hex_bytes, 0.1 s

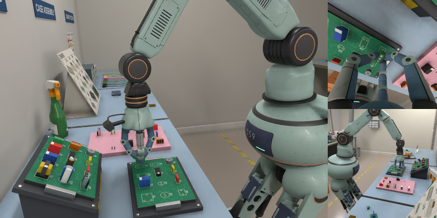R -78 345 646, 0 100 -2, -19 2 98, 11, tips 0 -16 146, 10 7 144, -10 7 144. Base. Camera 400, -1 31 95, 100 3 0

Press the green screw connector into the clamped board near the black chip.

8008008007FB80180BFFF800800800800800800800800800800800800
